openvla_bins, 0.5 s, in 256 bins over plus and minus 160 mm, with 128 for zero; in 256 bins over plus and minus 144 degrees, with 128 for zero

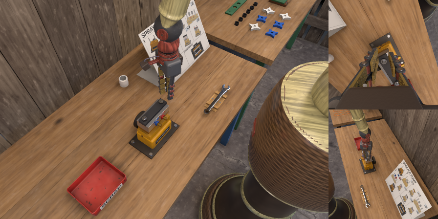R 13 -65 908, 1 60 80, 45 71 -54, 27. Camera 902, 0 -60 -80

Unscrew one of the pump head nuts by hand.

114 136 126 128 135 137 52
